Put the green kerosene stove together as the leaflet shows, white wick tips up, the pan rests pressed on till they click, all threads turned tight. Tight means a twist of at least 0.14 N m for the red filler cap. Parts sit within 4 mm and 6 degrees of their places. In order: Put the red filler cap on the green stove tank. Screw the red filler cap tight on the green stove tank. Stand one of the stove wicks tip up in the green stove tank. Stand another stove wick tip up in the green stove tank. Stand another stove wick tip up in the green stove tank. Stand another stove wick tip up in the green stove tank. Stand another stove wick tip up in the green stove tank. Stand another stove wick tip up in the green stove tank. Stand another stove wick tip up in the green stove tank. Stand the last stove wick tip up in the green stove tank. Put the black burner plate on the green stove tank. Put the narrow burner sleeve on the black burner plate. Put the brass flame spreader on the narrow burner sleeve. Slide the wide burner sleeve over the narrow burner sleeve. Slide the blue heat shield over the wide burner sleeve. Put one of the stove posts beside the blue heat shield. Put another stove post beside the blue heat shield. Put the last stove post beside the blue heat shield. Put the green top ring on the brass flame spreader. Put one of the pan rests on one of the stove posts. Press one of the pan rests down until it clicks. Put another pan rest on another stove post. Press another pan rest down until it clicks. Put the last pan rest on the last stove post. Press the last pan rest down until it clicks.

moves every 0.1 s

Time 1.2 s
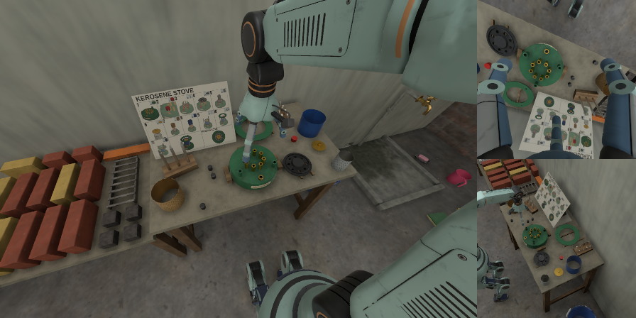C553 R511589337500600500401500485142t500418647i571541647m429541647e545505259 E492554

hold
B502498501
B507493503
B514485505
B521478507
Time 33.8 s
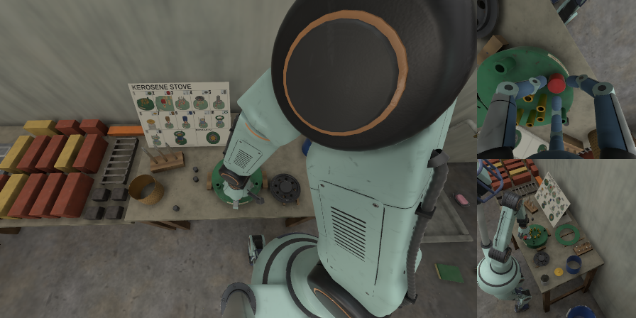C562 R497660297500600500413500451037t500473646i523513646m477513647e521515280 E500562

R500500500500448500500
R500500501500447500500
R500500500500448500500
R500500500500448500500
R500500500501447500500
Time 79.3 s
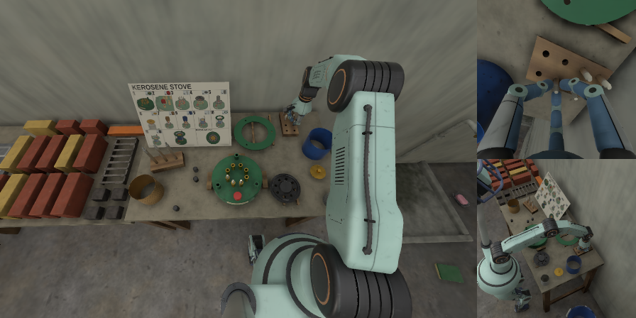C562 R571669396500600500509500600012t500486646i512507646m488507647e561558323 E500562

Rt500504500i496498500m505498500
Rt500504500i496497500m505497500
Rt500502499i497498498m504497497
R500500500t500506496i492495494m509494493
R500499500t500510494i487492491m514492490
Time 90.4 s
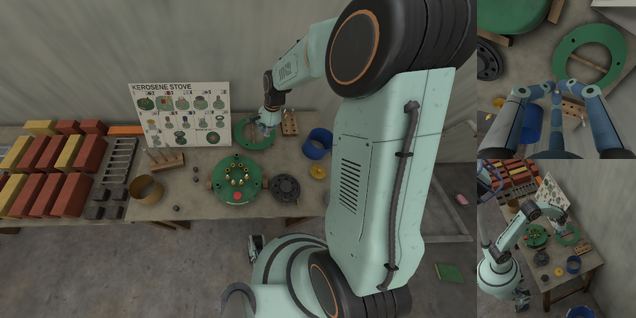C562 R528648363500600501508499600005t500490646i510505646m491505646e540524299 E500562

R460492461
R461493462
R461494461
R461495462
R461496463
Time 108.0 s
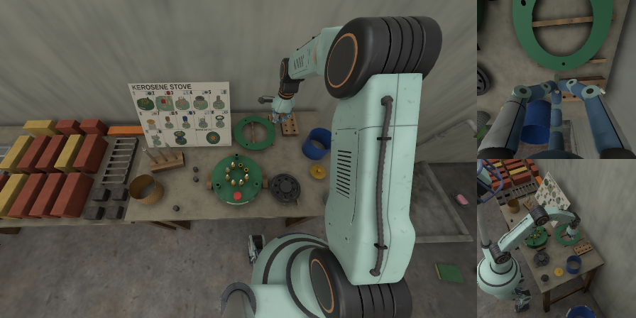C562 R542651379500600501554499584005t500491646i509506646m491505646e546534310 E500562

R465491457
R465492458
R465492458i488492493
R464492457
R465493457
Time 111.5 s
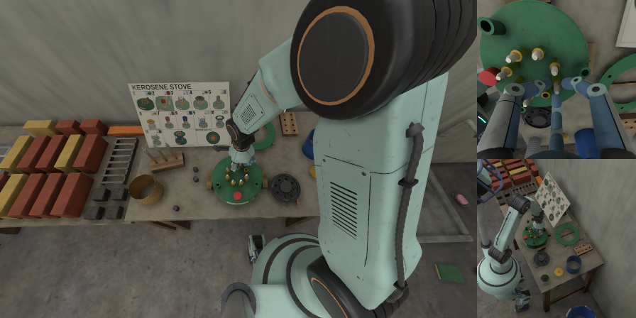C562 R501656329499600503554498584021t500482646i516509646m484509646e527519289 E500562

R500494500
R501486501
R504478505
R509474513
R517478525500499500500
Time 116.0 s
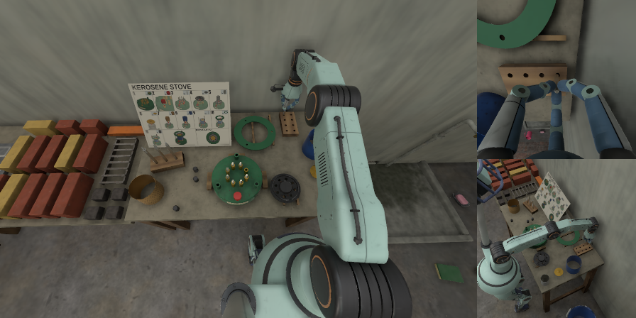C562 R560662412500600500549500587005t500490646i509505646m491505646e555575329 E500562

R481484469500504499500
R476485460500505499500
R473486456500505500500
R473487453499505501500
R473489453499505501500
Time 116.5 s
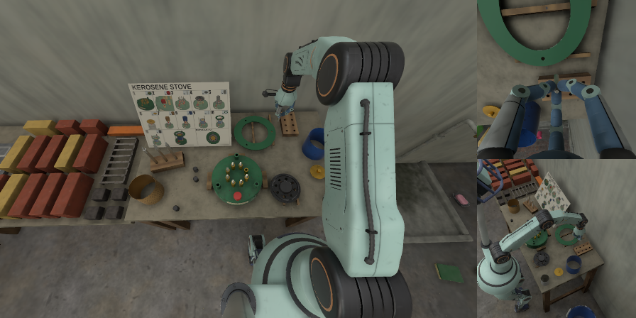C562 R548654392500600501556499583005t500490646i509505646m491505646e549545317 E500562

R473490453499505500500
R473490454499505500500
R473490454499505500500
R473491454499505500500
R473492454499505500500
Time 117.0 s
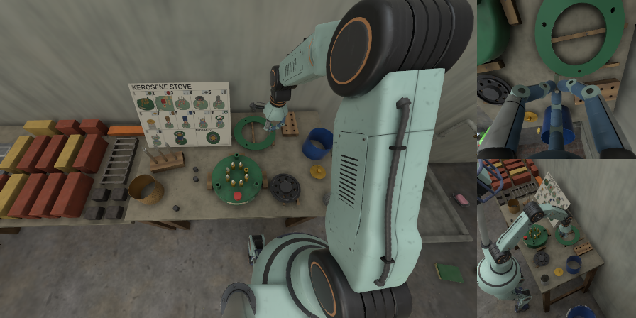C562 R534649370501600501562499578005t500490646i509505646m491505646e542527303 E500562

R472492453499505500500
R473492454499505501500
R472493454499505501500
R473494455499505500500
R473495455499505500500
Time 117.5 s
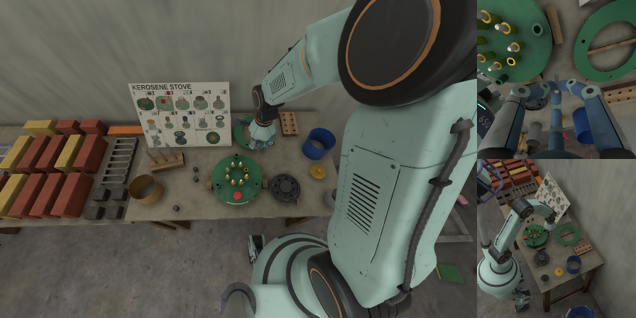C562 R518645342501600501570499571005t500490646i509505646m491505646e537516288 E500562

R473496455499505500500
R476498460499504500500
R483502471499503501500
R490504483499502501500
R495503493
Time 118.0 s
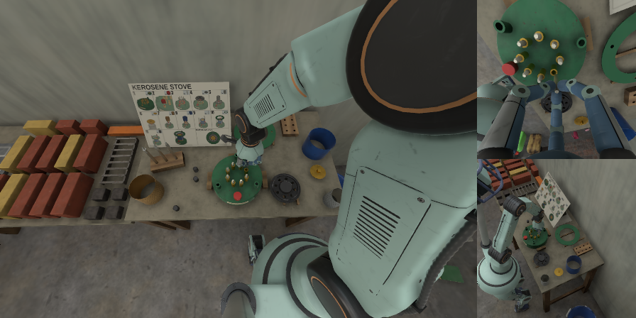C562 R507644324500600501575499566005t500490646i509505646m491505646e534511279 E500562

hold
hold
hold
R501504499501500501500
R501507499502500502500
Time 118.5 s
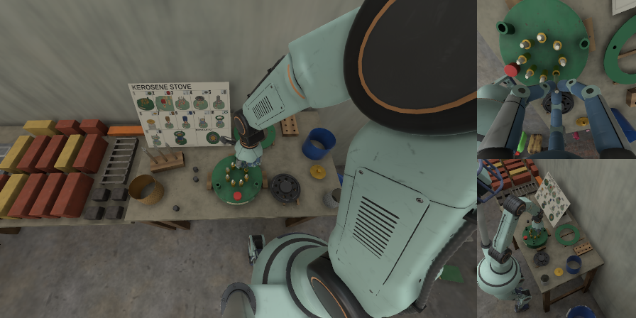C562 R507645323500600501575500566005t500490646i509505646m491505646e533511279 E500562

R500508500
R500508500
R500506500
R500502500501500500500
hold
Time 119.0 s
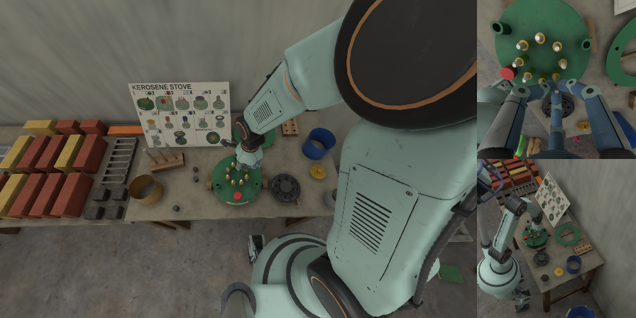C562 R507649323498600502575500566005t500490646i509505646m491505646e533512281 E500562

hold
R500507500
R500515500
R500518500
R500516500t500507497i491494495m509496495
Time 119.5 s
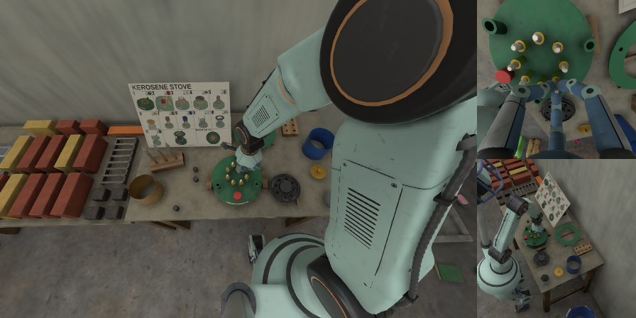C562 R507654323499600502575500566005t500490646i509505646m491505646e531515285 E500562

R500510500t500502499i497498498m503498498
R500504500t500499500i501501500m499500500
Rt500497500i503502500m497502500
Rt500495500i504503500m495503500
Rt500494500i505503500m494504500
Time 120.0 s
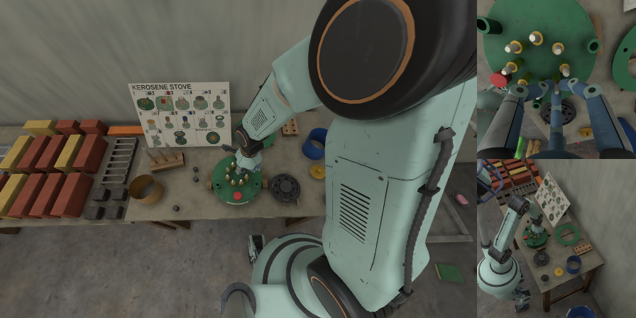C562 R507656323498600503575499566011t500487646i512507646m489507646e530516287 E500562

Rm495503501
Rt500497501
R500499500i501501501
R500493500
R500484500t500494500i505503500m494503500
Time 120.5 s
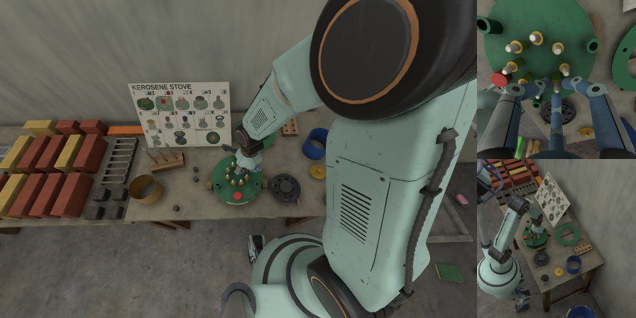C562 R507655323498600503575499566021t500481647i516509647m484509646e530516286 E500562

R500474500t500482500i515509500m484509500
R500468500t500471500i525515500m475515500
R500472500t500465500i532518500m469518500
R500480500t500463500i534520500m466520500
R500490500t500465499i533519499m467519499
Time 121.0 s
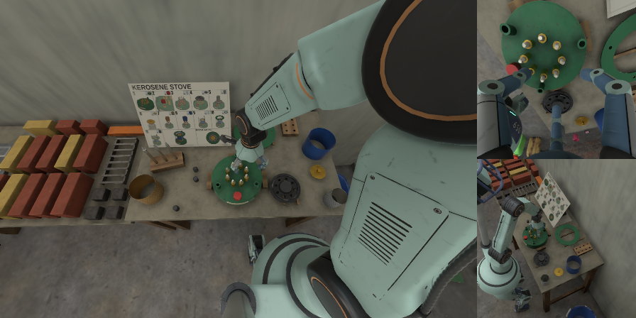C562 R507641323498600503575499566099t500441648i549528648m451529648e535509276 E500562

R500497500t500477499
Ri511506499m489506499
Rt500497500
hold
hold
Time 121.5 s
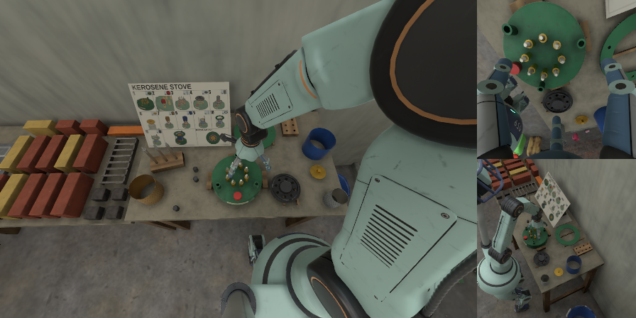C562 R507640323498600503575499566142t500418647i571541647m429541647e536509275 E500562

hold
hold
R502500501 B499502500
R504500502 B498504500
R504500503 B497505500
R505500504 B496506500
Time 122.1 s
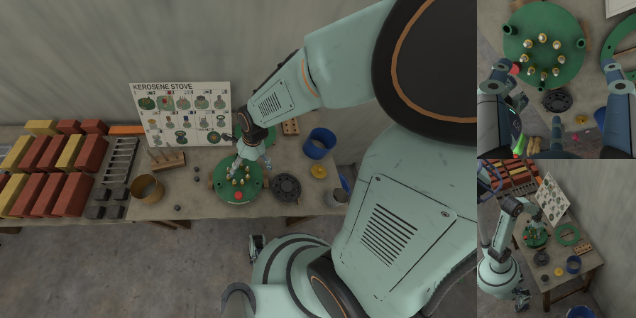C562 R508641324498600503575499566142t500418647i571541647m429541647e536509276 E500562

R507500504 B496507500
R508500504 B495508500
R509500506 B494509500
R510500507 B494510500
R511500507 B493511500
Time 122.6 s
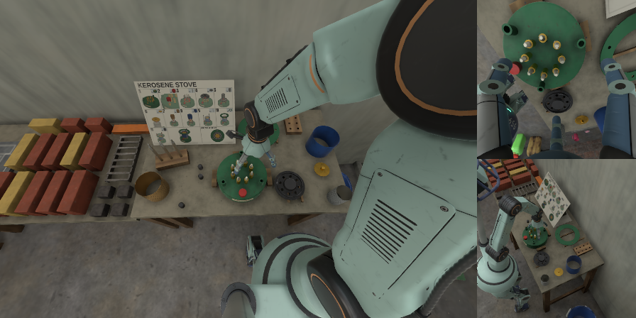C562 R513641327498600503575500566142t500418647i571541647m429541647e538509277 E500562

R512500508 B493512500
R512500507 B492513500
R513500507 B492513500
R513500508 B492513500
R514500509 B492514500
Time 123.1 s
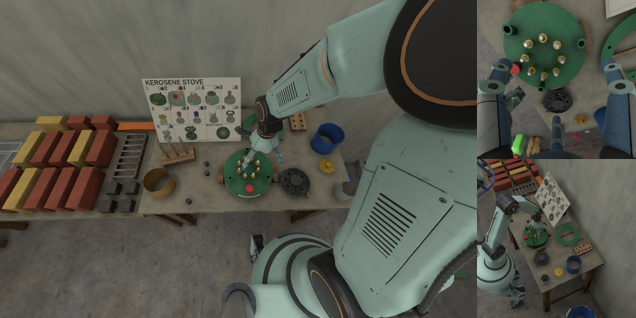C562 R520640331498600503575500566142t500418647i571541647m429541647e540510278 E500562

R514500509 B491514500
R513500508 B491514500
R514500508 B491514500
R514500508 B492514500
R514500509 B492514500
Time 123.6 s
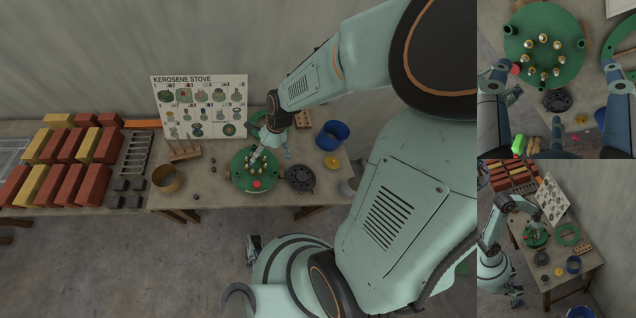C562 R526640335498600503575500566142t500418647i571541647m429541647e542510280 E500562

R513500508 B492513500
R512500507 B492512500
R512500507 B493512500
R511500507 B493511500
R510500507 B494510500
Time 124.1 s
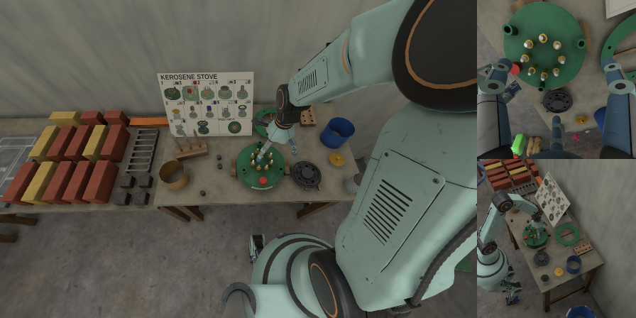C562 R534641340498600503575500566142t500418647i571541647m429541647e545511282 E500562

R509500506 B494510500
R508500505 B495509500
R507500504 B496507500
R506500503 B497506500
R505500503 B497505500
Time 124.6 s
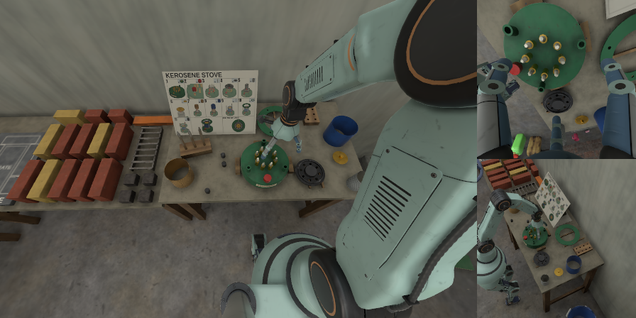C562 R538640342499600503575499566142t500418647i571541647m429541647e546512283 E500562

R503500502
R502500501 B499502500
hold
hold
hold
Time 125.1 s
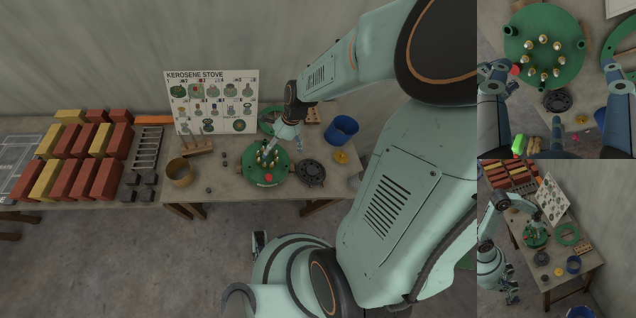C562 R539641343499600503575499566142t500418647i571541647m429541647e547512284 E500562

hold
R505498499500501500500
R511498497500502500500
R523504493500504500500
R533512490499505500500
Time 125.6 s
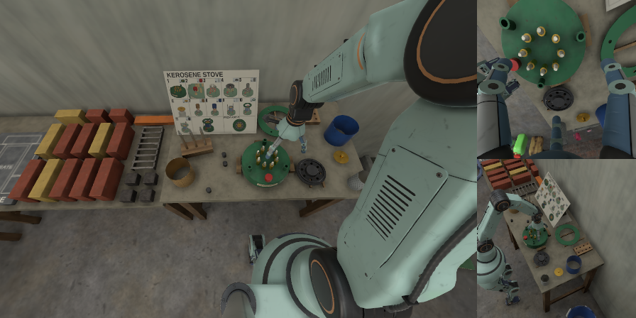C562 R544641341499600503577499564142t500418647i571541647m429541647e549512283 E500562

R539519490499506500500
R541523489499507499500
R542525489500507499500
R541527488500507499500
R540528489500507499500
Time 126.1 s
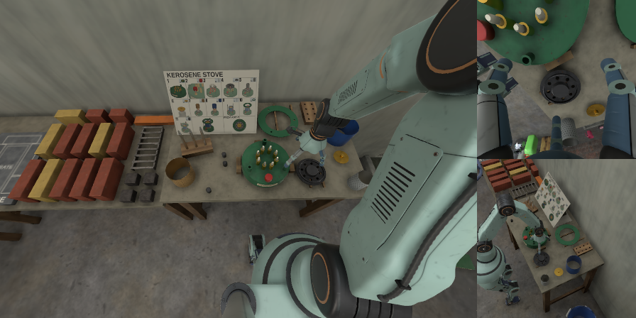C562 R566653335499600502585500553142t500418647i571541647m429541647e558516290 E500562

R537529490499507499500
R533531491499507499500
R527529492500506499500
R518524495500505499500
R509515498
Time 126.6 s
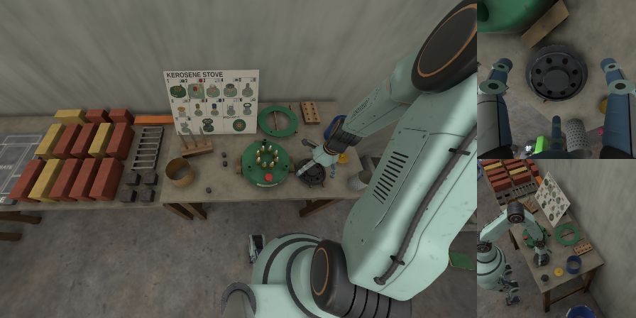C562 R582668331499600501590500544142t500418647i571541647m429541647e569525299 E500562

R503508499500501499500
hold
hold
hold
R499500500500498500500
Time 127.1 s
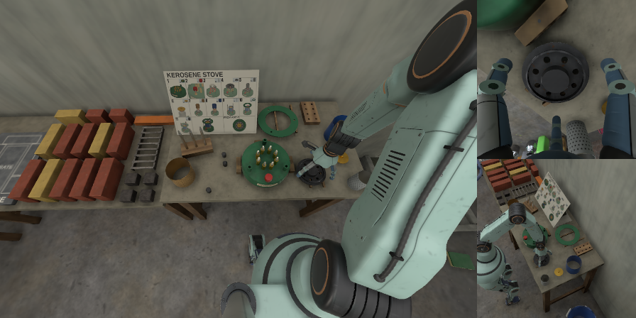C562 R583671330500600501591499542142t500418647i571541647m429541647e570527300 E500562

R499501500500496500500
R499504499500493500500
R500508499500491500500
R500513500499493500500
R500518500499495500500t500506500i495497500m505497500
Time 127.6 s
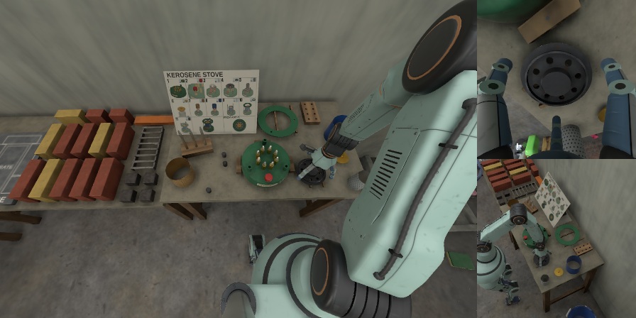C562 R583674330500600500585500553142t500418647i571541647m429541647e570529303 E500562

R500517500t500509501i495497501m505497501
R500513500t500509503i488493504m512493504
R500507500t500502499i497499499m503498499
Rt500495499m499501499
Rt500503500i495497501m505497501
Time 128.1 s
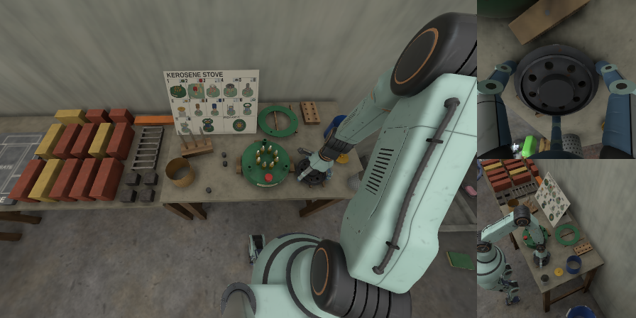C562 R583680330500600500584500555134t500424647i564537647m435537647e571534306 E500562

Rt500514503i482490504m519489504
Rt500525504i470482504m532482504
Ri470483503
hold
Rm530483503
R500499500
R500494500
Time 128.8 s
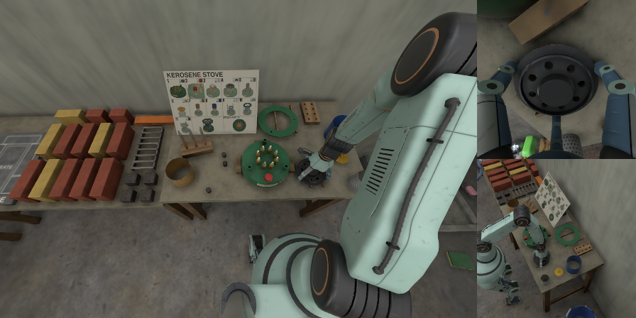C562 R583680330500600500584500554129t500427649i562536649m437536648e571533306 E500562

R499486500500499500500
R496472500500495500500
R491461501500490500500
R481455503500487500500
R471457504500486500500
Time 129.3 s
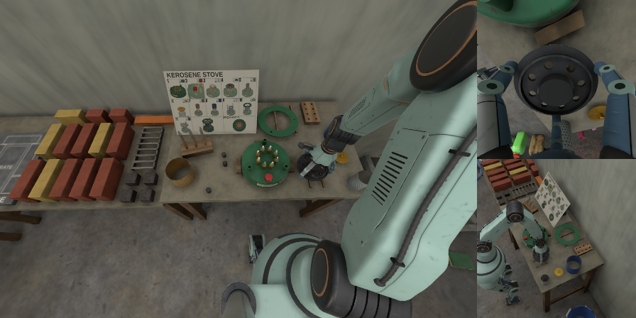C562 R578664331500600500576500565129t500427648i562535649m437536649e565522296 E500562

R463464505500486500500
R457470507500486501500
R452477508500486501500
R451483508500486500500
R449488508500486500500
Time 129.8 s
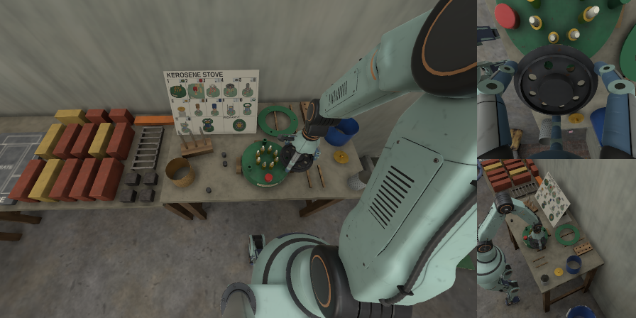C562 R555649334501600500556499583129t500427648i562535649m437536649e552514286 E500562

R449492509500487501500
R452498508500487501500
R455502507500488501500
R468505505500491501500
R482507503500494501500
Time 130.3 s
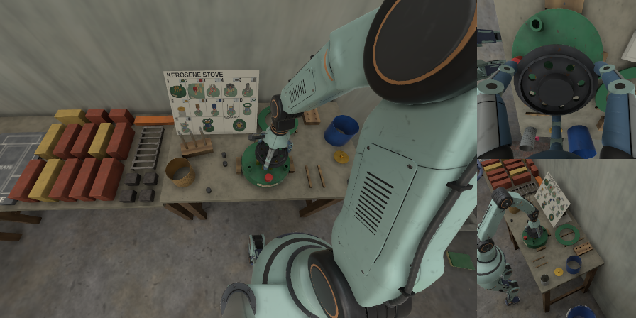C562 R531649338501600500536499593129t500427648i562535649m437536649e542515288 E500562

R494505501
hold
R500499500
hold
hold
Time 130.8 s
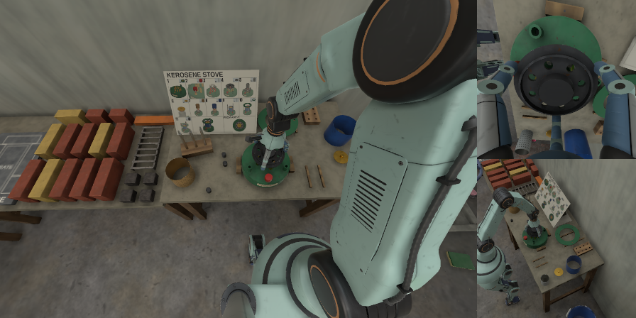C562 R529650339500600500534500594129t500427648i562535649m437536649e541516290 E500562

R501502500
R501506500
R500508500
R500508500i471485503
R500509500
